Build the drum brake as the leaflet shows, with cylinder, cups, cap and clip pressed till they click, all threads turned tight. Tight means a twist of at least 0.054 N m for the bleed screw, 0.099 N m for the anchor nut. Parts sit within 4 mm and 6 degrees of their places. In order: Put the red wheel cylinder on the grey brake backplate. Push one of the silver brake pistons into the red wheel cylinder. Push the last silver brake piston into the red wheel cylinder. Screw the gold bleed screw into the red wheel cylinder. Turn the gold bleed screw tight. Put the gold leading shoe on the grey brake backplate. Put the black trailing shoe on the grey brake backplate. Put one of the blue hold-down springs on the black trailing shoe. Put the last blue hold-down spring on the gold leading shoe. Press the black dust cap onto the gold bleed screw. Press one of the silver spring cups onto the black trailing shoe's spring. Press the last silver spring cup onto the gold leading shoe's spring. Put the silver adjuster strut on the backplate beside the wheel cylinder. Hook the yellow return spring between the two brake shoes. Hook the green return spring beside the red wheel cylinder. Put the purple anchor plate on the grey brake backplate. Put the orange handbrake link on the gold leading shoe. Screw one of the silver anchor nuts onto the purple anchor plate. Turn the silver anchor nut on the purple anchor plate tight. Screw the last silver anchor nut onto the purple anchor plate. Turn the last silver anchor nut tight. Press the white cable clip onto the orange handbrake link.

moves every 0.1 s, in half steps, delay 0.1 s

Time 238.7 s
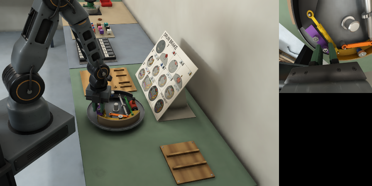C534 R468689488500600500600500495020e440562469

R500500500500388500500
R500500500502388501500
R500500500502392501500
R500500500500406500500
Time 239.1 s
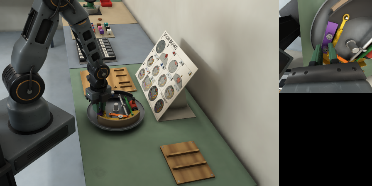C534 R468689488500600500570500572020e440562469

R500500500500426500480
R500500500500458500500
hold
hold
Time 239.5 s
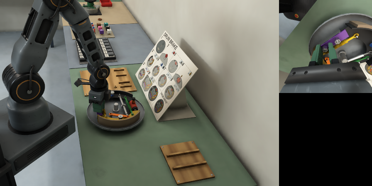C534 R468689488500600500522500598018e440562469

hold
hold
R502498501500506500500
R502498501500530500500
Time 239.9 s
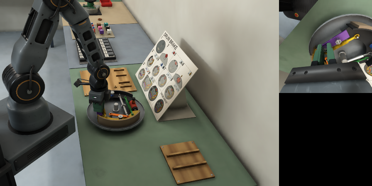C534 R468689488499600500521500598012e440562469

R502498501501560498500
R502498501500586500500
R502498501500604500500
R502498501498610499500
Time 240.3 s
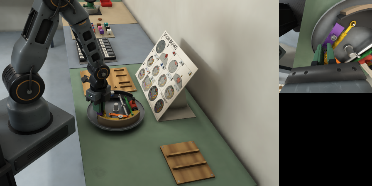C534 R468689488499600500567500574012e440562469

R502498501498610499500
R502498501500610500500
R502498501501612498500
R502498501500612500500
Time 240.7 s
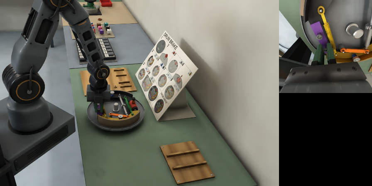C534 R468689488500600500600500498012e440562469

R502498501500610500500
R502498501498610499500
R502498501500610500500
R502498501501612498500
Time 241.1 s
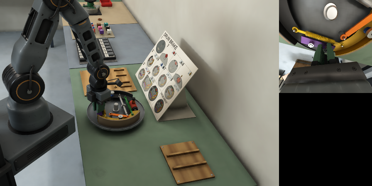C534 R468689488500600500565500424012e440562469

R502498501500612497500
R502500501500612500500
R502500501500610500500
R502500501500610500500
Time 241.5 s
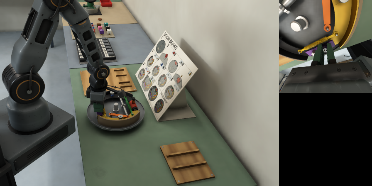C534 R468689488500600500485500401012e440562469

R502500501500610500500
R502500501498612499500
R502500501498612499500
R502500501500610500500
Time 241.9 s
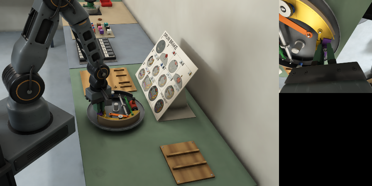C534 R468689488500600500416500446012e440562469

R502500501501610498500
R502500501501610498500
R502500501500610500500
R502500501500594500500
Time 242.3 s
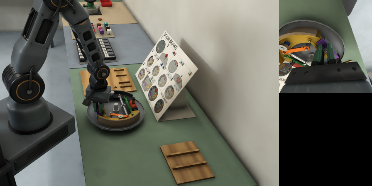C534 R468689488500600500404500528012e440562469

R502500501500574500500
R502500501500542500500
R502500501498514499500
hold
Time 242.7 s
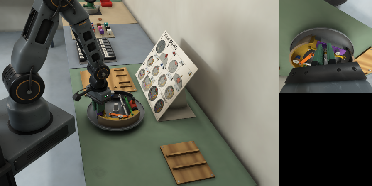C534 R468689488500600500426500567012e440562469

hold
R502500501500498500510
R502500501500498500508
hold
hold
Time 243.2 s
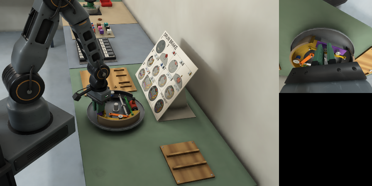C534 R468689488500600500426500567015e440562469

R498500499500494500500
R498500499500470500500
R500500500500440500500
R500500500500414500500
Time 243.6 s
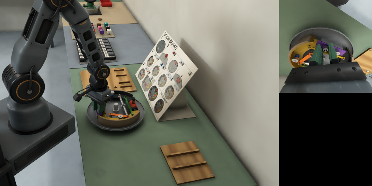C534 R468689488500600500420500560020e440562469

R500498500500396500500
R500498500502390501500
R500500500502388501500
R500500500500388500500
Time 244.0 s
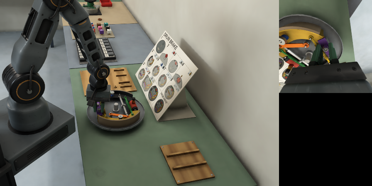C534 R468689488500600500401500490020e440562469

R500500500500390500500
R500500500500390500500
R500500500500390500500
R500500500500390500500
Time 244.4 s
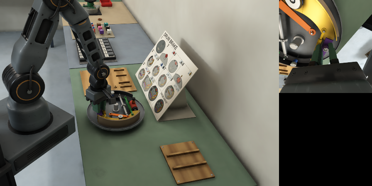C534 R468689488500600500442500418020e440562469

R500500500500388500500
R500500500500390500500
R500500500500390500500
R500500500500388500500
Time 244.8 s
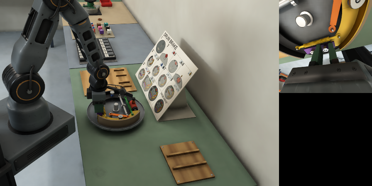C534 R468689488500600500513500401020e440562469

R500500500500390500500
R500500500500390500500
R500500500500390500500
R500500500500390500500
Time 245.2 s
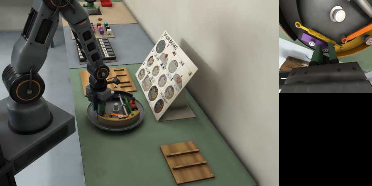C534 R468689488500600501589500454020e440562469

R500500500500388500500
R500500500500388500500
R500500500500390500500
R500500500500390500500
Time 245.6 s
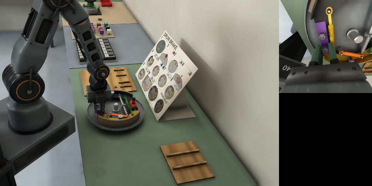C534 R468689488500600501593500537020e440562469

R502500501500392500500
R502500501500406500500
R500500500500426500480
R498500499500458500500
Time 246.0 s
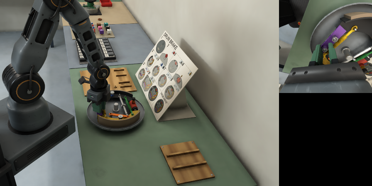C534 R468689488500600501546500589020e440562469

R500500500500486500500
hold
hold
hold
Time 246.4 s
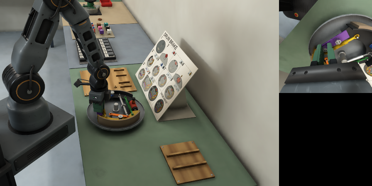C534 R468689488500600500521500598014e440562469

R502500501500506500500
R502500501500532500500
R502500501500562500500
R502500501500586500500
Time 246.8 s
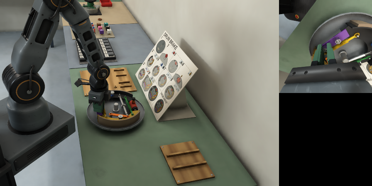C534 R468689488499600500531500595012e440562469

R502500501498604499500
R502500501498612499500
R502500501500612500500
R502500501501614498500
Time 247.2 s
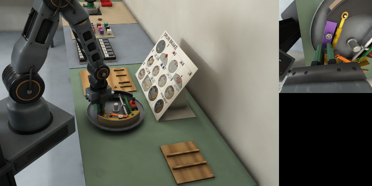C534 R468689488500600500586500550012e440562469

R502500501501614498500
R502500501500612500500
R502500501500612500500
R502500501500612500500
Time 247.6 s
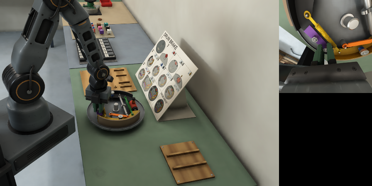C534 R468689488500600500597500477012e440562469

R502500501500612500500
R502500501500612500500
R502500501500610500500
R502500501500610500500
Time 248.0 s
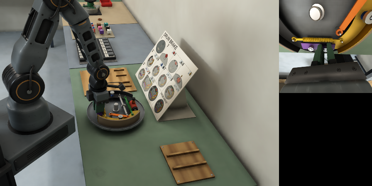C534 R468689488500600500537500407012e440562469

R502500501500612500500
R502500501500612500500
R502500501498610499500
R502500501498610499500
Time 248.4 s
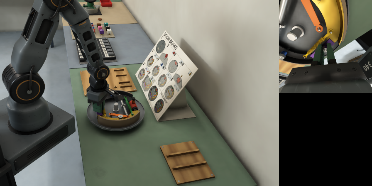C534 R468689488500600500455500411012e440562469

R502500501500610500500
R502500501500610500500
R502500501500610500500
R502500501500612500500
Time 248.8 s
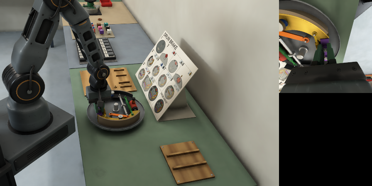C534 R468689488500600500403500475012e440562469

R502500501500610500500
R502500501500594500500
R502500501498574499500
R502500501498542499500
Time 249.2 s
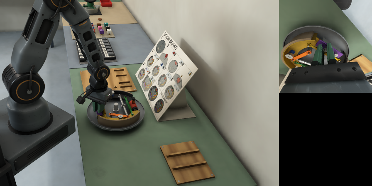C534 R468689488499600500415499552012e440562469

hold
R502500501500502500500
hold
hold
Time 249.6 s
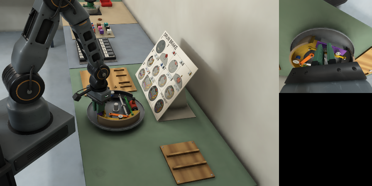C534 R468689488500600500426500568012e440563469

R502500501501498498510
R502500501501498498508
hold
R502500501500500500500
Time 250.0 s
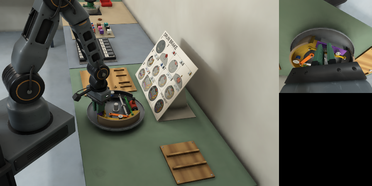C534 R468689488500600500426500567012e440562469

hold
hold
R498500499500494500500
R500500500500468500500
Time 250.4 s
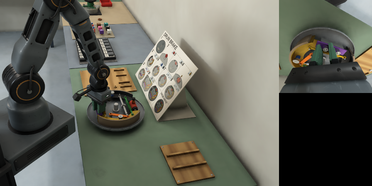C534 R468689488500600500426500567020e440562469

R500500500500440500500
R500500500500414500500
R500498500500396500500
R500498500500390500500
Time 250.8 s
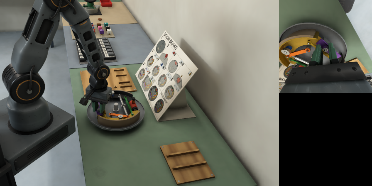C534 R468689488500600500402500521020e440562469

R500500500500390500500
R500500500500390500500
R500500500499390502500
R500500500499388502500
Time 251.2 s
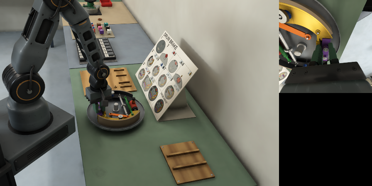C534 R468689488500600500420500440020e440562469

R500500500500390500500
R500500500502390501500
R500500500502388501500
R500500500500388500500
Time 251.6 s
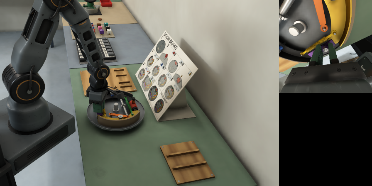C534 R468689488500600500492500400020e440562469

R500500500500390500500
R500500500500390500500
R500500500500390500500
R500500500500388500500
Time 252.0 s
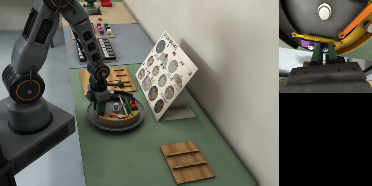C534 R468689488500600500561500421020e440562469

R500500500500388500500
R500500500500390500500
R500500500500390500500
R500500500500390500500
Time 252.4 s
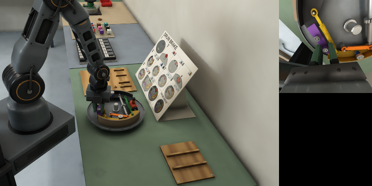C534 R468689488500600500600500505020e440562469

R500500500500390500500
R500500500500388500500
R500500500500390500500
R500500500500406500500
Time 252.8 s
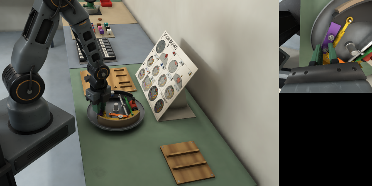C534 R468689488500600500562500578020e440562469

R500500500500426500480
R500500500500458500500
hold
hold
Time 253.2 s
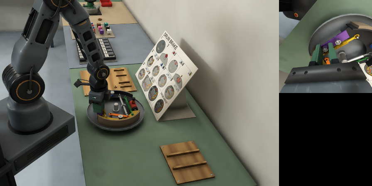C534 R468689488500600500521500598016e440562469

R502500501500500500500
hold
R502500501500506500500
R502500501500528500500
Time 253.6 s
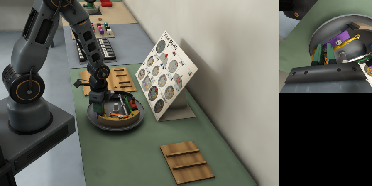C534 R468689488500600500522500598012e440562469

R502500501500554500500
R502500501500580500500
R502500501501598498500
R502500501501606498500
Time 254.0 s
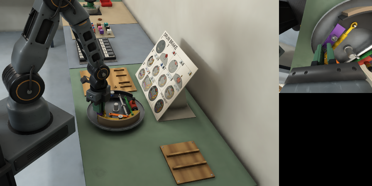C534 R468689488500600500556500583012e440562469

R502498501500606500500
R502498501500604500500
R502498501500604500500
R502500501500606500500
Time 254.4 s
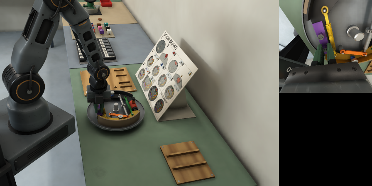C534 R468689488500600500600500507012e440562469

R502500501498604499500
R502500501498604499500
R502500501500604500500
R502500501501606498500
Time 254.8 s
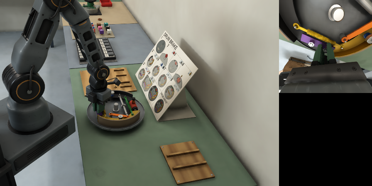C534 R468690488500600500581500441012e440562469

R502500501501606498500
R502500501500604500500
R502500501500604500500
R502500501500604500500
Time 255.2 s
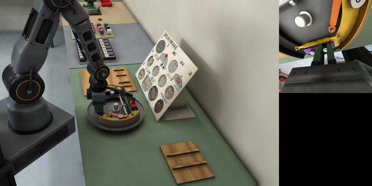C534 R468690488500600500503500400012e440562469

R502500501500604500500
R502500501498606499500
R502500501498602499500
R502500501500588500500
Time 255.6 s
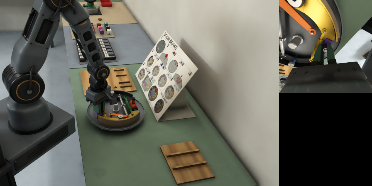C534 R468690488500600500430500428012e440563469

R502500501500570500500
R502500501500542500500
hold
hold
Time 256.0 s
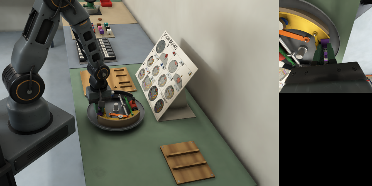C534 R468690488500600500407499462013e440563469

R502500501501502498510
R502500501501502498507
hold
hold
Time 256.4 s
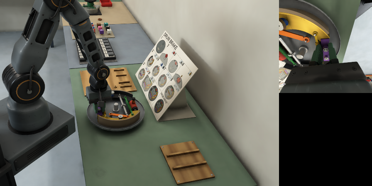C534 R468690488500600500407500463023e440563469

R500496500
R500482503
R500470513500498500509
R500474550
